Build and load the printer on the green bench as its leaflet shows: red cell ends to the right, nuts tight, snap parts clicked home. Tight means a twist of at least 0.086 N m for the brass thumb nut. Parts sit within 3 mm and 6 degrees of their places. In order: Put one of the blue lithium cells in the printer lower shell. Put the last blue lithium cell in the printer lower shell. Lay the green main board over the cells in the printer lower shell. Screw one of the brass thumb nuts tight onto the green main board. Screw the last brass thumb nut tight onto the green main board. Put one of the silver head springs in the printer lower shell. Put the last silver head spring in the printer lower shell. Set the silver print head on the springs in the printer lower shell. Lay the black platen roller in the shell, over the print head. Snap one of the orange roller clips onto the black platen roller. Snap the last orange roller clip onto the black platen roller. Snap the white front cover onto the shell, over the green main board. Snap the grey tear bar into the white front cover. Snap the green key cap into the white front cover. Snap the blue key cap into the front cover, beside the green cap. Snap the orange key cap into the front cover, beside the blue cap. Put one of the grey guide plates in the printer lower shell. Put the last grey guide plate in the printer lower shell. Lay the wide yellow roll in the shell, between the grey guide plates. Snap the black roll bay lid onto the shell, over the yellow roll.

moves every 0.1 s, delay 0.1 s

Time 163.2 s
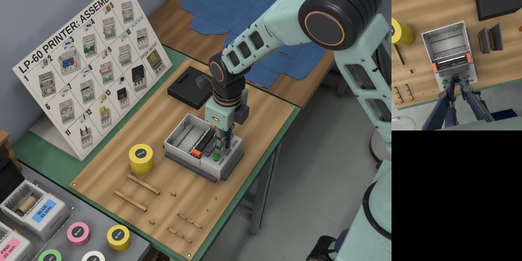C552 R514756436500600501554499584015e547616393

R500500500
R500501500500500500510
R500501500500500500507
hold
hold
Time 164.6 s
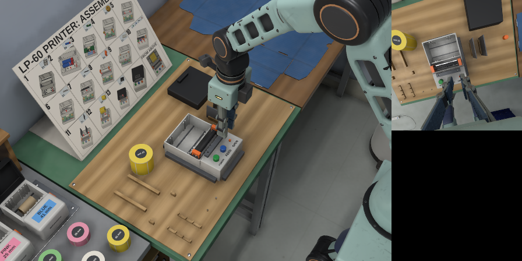C552 R516745445500600501554499584022e552613393

R513501555500498500506
R513502553
R513503553501499500500
R513507553501498500500
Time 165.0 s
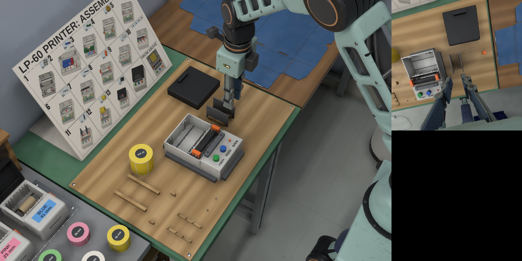C552 R521745469500600500552500585028e551620407

R512513551
R511523546501499500500
R509531538
R506532524501499501500
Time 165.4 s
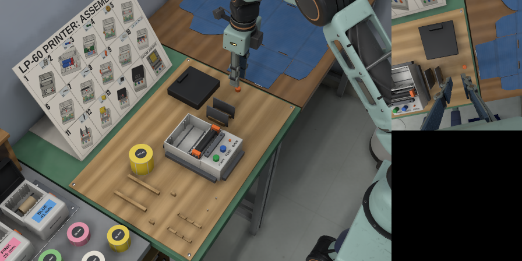C552 R527751491501600500550500587028e550631423

R502526510e495517511
R500514502e495508502
Re498501499
hold
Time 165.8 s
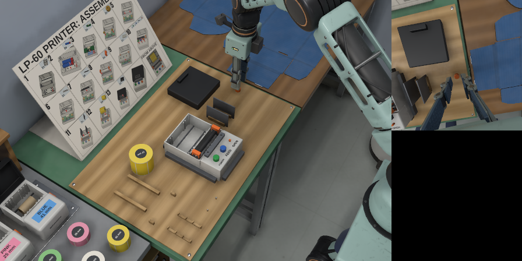C552 R528762498501600500549500587028e549640430

hold
R500507499
R500512499
R500513500
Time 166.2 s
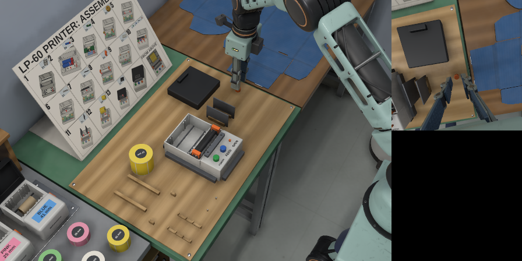C552 R528763498500600501549499587028e549641430

R500510501
R500507500
R500505500
hold
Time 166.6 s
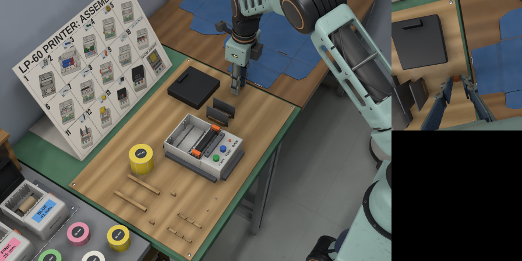C552 R528768498500600500549499587028e548643431

R499501500
R499500500500500500480
hold
hold
